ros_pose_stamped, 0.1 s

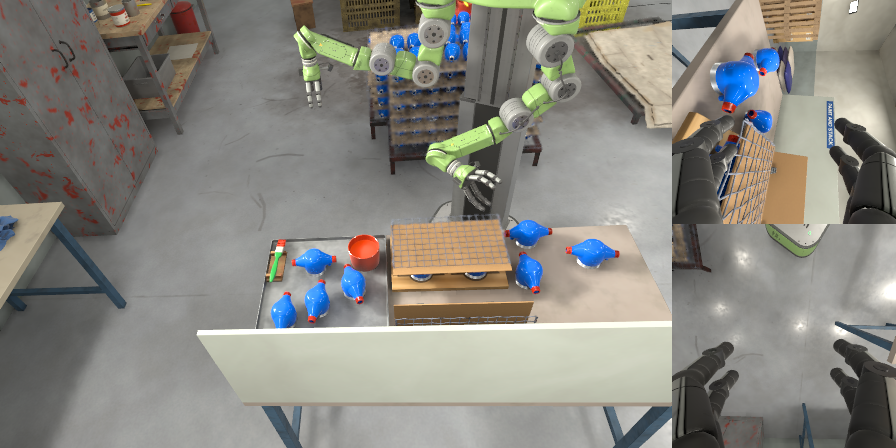R 261 -650 341, 0 0 -100, 84 55 0, 111, tips 19 -64 146, 18 64 147, -18 64 147, -18 -64 147. L 365 160 186, 28 94 -20, 6 20 98, 112, tips 19 64 147, 18 -64 147, -18 -64 147, -18 64 147. Base. Camera 1606 471 1396, -52 -44 -73, -54 83 -12
right_pose: {position: {x: 0.2610, y: -0.6502, z: 0.3408}, orientation: {x: -0.475, y: -0.880, z: 0.000, w: 0.000}}
right_gripper: {position: 0.1115}
right_thumb: {thumb_x: 0.0187, thumb_y: -0.0638, thumb_z: 0.1464}
right_index: {index_x: 0.0184, index_y: 0.0636, index_z: 0.1469}
right_middle: {middle_x: -0.0184, middle_y: 0.0637, middle_z: 0.1468}
right_ring: {ring_x: -0.0184, ring_y: -0.0637, ring_z: 0.1467}
left_pose: {position: {x: 0.3653, y: 0.1597, z: 0.1858}, orientation: {x: 0.114, y: 0.768, z: 0.624, w: 0.091}}
left_gripper: {position: 0.1120}
left_thumb: {thumb_x: 0.0186, thumb_y: 0.0642, thumb_z: 0.1468}
left_index: {index_x: 0.0184, index_y: -0.0638, index_z: 0.1469}
left_middle: {middle_x: -0.0184, middle_y: -0.0641, middle_z: 0.1469}
left_ring: {ring_x: -0.0184, ring_y: 0.0640, ring_z: 0.1470}
base: {forward: 0.0000, left: 0.0000, turn_left: 0.000}

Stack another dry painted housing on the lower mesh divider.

right_pose: {position: {x: 0.2611, y: -0.6504, z: 0.3408}, orientation: {x: -0.475, y: -0.880, z: 0.000, w: 0.000}}
right_gripper: {position: 0.1123}
right_thumb: {thumb_x: 0.0187, thumb_y: -0.0645, thumb_z: 0.1463}
right_index: {index_x: 0.0184, index_y: 0.0642, index_z: 0.1469}
right_middle: {middle_x: -0.0184, middle_y: 0.0640, middle_z: 0.1468}
right_ring: {ring_x: -0.0184, ring_y: -0.0629, ring_z: 0.1465}
left_pose: {position: {x: 0.3644, y: 0.1838, z: 0.1910}, orientation: {x: 0.057, y: 0.802, z: 0.593, w: 0.043}}
left_gripper: {position: 0.1122}
left_thumb: {thumb_x: 0.0186, thumb_y: 0.0639, thumb_z: 0.1468}
left_index: {index_x: 0.0184, index_y: -0.0642, index_z: 0.1467}
left_middle: {middle_x: -0.0184, middle_y: -0.0644, middle_z: 0.1468}
left_ring: {ring_x: -0.0184, ring_y: 0.0644, ring_z: 0.1469}
base: {forward: 0.0001, left: 0.0002, turn_left: 0.000}
